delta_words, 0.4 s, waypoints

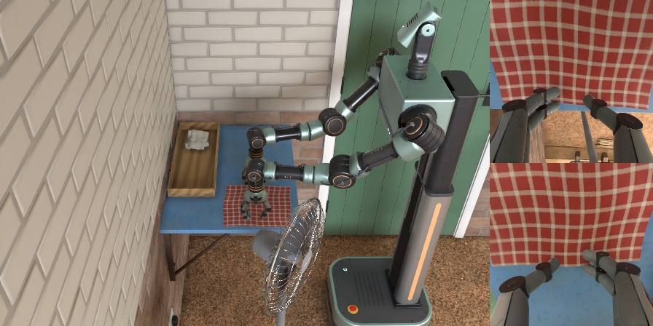R 36 1464 1687, 0 100 0, -100 0 2, 34, tips 0 -26 145, 12 25 146, -12 25 146. L 33 1465 1483, 0 100 0, 100 0 -2, 34, tips 0 26 146, 12 -25 147, -12 -25 146. Base. Camera 2322, 0 63 78, 100 1 0

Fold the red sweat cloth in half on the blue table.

R right 1 down 21 near 1 tipaway 0 open 1t500500500i500500500m500501500 L left 1 down 21 tipaway 0t500500500i500500500m500500500 B499501500
